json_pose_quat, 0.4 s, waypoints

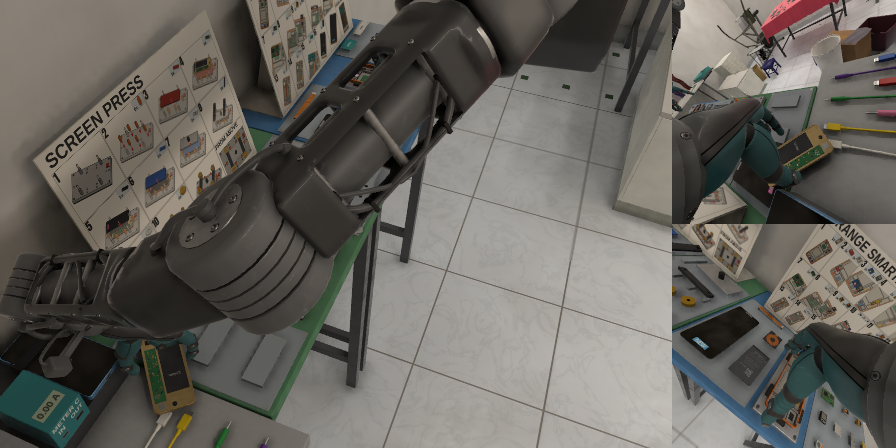R 158 -339 91, 0 0 -100, 100 0 0, 96, tips 15 -12 123, 21 106 124, 4 106 125, -13 107 122. L 400 398 42, 5 -2 -100, 84 54 3, 43, tips 15 -7 124, 15 -86 125, 7 -43 74, -10 -40 66. Base. Camera 83 781 801, 13 -67 -73, -98 -21 2
{"right": {"position": [0.158, -0.339, 0.091], "rotation": [0.002, -0.707, -0.707, 0.000], "gripper": 0.096, "thumb": [0.015, -0.012, 0.123], "index": [0.021, 0.106, 0.124], "middle": [0.004, 0.106, 0.125], "ring": [-0.013, 0.107, 0.122]}, "left": {"position": [0.400, 0.398, 0.042], "rotation": [0.025, 0.479, 0.877, 0.002], "gripper": 0.043, "thumb": [0.015, -0.007, 0.124], "index": [0.015, -0.086, 0.125], "middle": [0.007, -0.043, 0.074], "ring": [-0.010, -0.040, 0.066]}, "base": [0.000, 0.000, 0.000]}

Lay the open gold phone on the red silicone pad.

{"left": {"position": [0.399, 0.398, 0.016], "rotation": [0.028, 0.475, 0.880, 0.005], "gripper": 0.042, "ring": [-0.010, -0.040, 0.065]}}
